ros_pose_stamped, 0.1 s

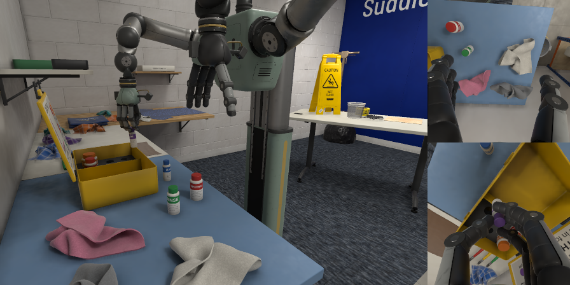R 497 -78 213, 0 1 -100, 69 72 1, 13, tips 0 -15 145, 23 0 144, 0 16 148, -23 2 145. L 399 369 342, 0 1 -100, -2 100 1, 126, tips 0 76 145, 23 -74 147, 0 -74 147, -23 -74 147. Base. Camera 670 853 412, -48 -83 -28, -87 49 1
right_pose: {position: {x: 0.4966, y: -0.0778, z: 0.2133}, orientation: {x: -0.371, y: -0.929, z: -0.005, w: 0.003}}
right_gripper: {position: 0.0133}
right_thumb: {thumb_x: 0.0000, thumb_y: -0.0154, thumb_z: 0.1447}
right_index: {index_x: 0.0230, index_y: 0.0004, index_z: 0.1443}
right_middle: {middle_x: 0.0000, middle_y: 0.0155, middle_z: 0.1477}
right_ring: {ring_x: -0.0230, ring_y: 0.0023, ring_z: 0.1447}
left_pose: {position: {x: 0.3990, y: 0.3691, z: 0.3421}, orientation: {x: 0.010, y: -1.000, z: -0.003, w: 0.002}}
left_gripper: {position: 0.1261}
left_thumb: {thumb_x: 0.0000, thumb_y: 0.0757, thumb_z: 0.1449}
left_index: {index_x: 0.0230, index_y: -0.0741, index_z: 0.1465}
left_middle: {middle_x: 0.0000, middle_y: -0.0741, middle_z: 0.1465}
left_ring: {ring_x: -0.0230, ring_y: -0.0741, ring_z: 0.1465}
base: {forward: 0.0000, left: 0.0000, turn_left: 0.000}

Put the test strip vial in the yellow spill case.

right_pose: {position: {x: 0.5015, y: -0.1143, z: 0.2125}, orientation: {x: -0.371, y: -0.929, z: -0.004, w: 0.004}}
right_gripper: {position: 0.0003}
right_thumb: {thumb_x: 0.0000, thumb_y: -0.0076, thumb_z: 0.1417}
right_index: {index_x: 0.0230, index_y: 0.0005, index_z: 0.1443}
right_middle: {middle_x: 0.0000, middle_y: 0.0036, middle_z: 0.1437}
right_ring: {ring_x: -0.0230, ring_y: 0.0021, ring_z: 0.1447}
left_pose: {position: {x: 0.3990, y: 0.3694, z: 0.3420}, orientation: {x: 0.010, y: -1.000, z: -0.003, w: 0.002}}
